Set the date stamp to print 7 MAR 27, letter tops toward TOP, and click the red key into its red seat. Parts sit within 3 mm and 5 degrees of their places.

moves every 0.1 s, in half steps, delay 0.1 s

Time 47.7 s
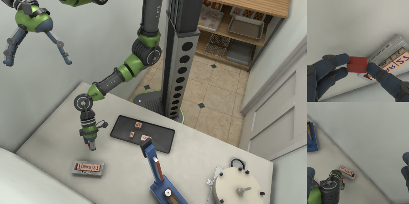C557 R417588348511558420412469465126t500425646i512574647m488574647e438585454 L422701322478595479545491411025t500521645i512479646m488478646e491625402

L430508397522574474500
L452512426521558481500
L471516455514542488500
L487512479507524496500
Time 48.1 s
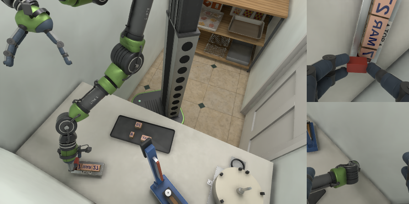C557 R417588348511558420412469465126t500425646i512574647m488574647e438585454 L410704305487599496504497400025t500521645i512479646m488478646e473616381

hold
hold
L503498503500502500500
hold
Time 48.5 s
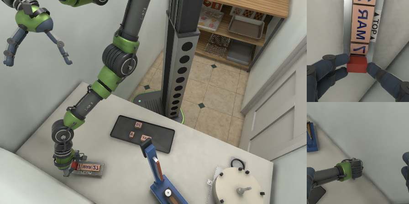C557 R417588349511558420412469465126t500425646i512574647m488574647e438586454 L408705302489599501493500400025t500521645i512479646m488478646e469612376

hold
hold
hold
L504498501500504500500
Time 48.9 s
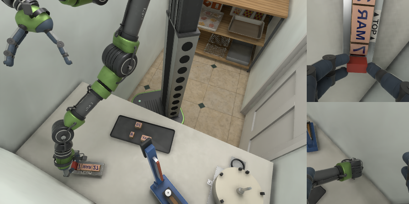C557 R417588348511558420412469465126t500425646i512574647m488574647e438585454 L408706302490599501493500400025t500521645i512479646m488478646e469612376

L504498498501508499500
L503504500
L501506501
L501510501
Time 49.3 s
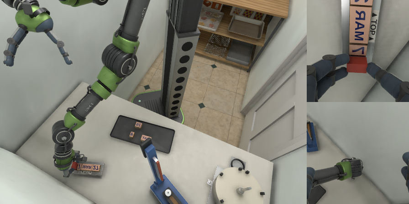C557 R417588349511558420412469465126t500425646i512574647m488574647e438586454 L408706301490599502490501401025t500521645i512479646m488478646e469612375

L501512501
L503512503
L504512504
L502510504
